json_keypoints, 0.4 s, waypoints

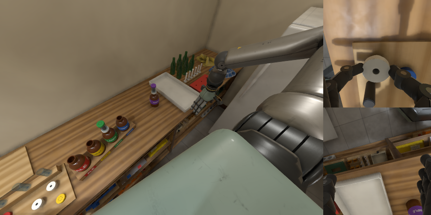R 361 -501 1098, 0 -1 -100, 0 100 -1, 126, tips 0 -75 145, 23 74 147, 0 74 147, -23 74 147. L 315 759 915, 0 0 -100, 99 10 0, 34, tips 0 26 143, 23 -91 138, 0 -26 146, -23 -93 137. Base. Camera 118 -38 1657, 52 -32 -79, -52 -85 0
{"right": {"points": [360.8, -500.0, 1217.5, 360.4, -574.5, 1098.4, 360.6, -428.4, 1096.7], "thumb": [0.0, -75.3, 145.1], "index": [23.0, 73.6, 146.7], "middle": [0.0, 73.6, 146.7], "ring": [-23.0, 73.6, 146.7]}, "left": {"points": [314.5, 759.1, 1035.1, 342.0, 761.6, 915.1, 287.8, 756.1, 915.0], "thumb": [0.0, 25.7, 143.5], "index": [23.0, -91.4, 138.4], "middle": [0.0, -26.4, 145.8], "ring": [-23.0, -93.1, 137.1]}, "base": [0.0, 0.0, 0.000]}

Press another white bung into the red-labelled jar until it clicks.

{"right": {"points": [360.4, -500.3, 1217.5, 360.2, -574.7, 1098.4, 360.3, -428.6, 1096.7]}, "left": {"points": [329.7, 717.4, 1091.6, 349.9, 719.0, 971.7, 310.3, 715.0, 971.6], "thumb": [0.0, 3.9, 136.5], "index": [23.0, -82.5, 143.6], "middle": [0.0, 9.5, 130.9], "ring": [-23.0, -84.8, 142.8]}, "base": [0.0, -0.1, 0.000]}
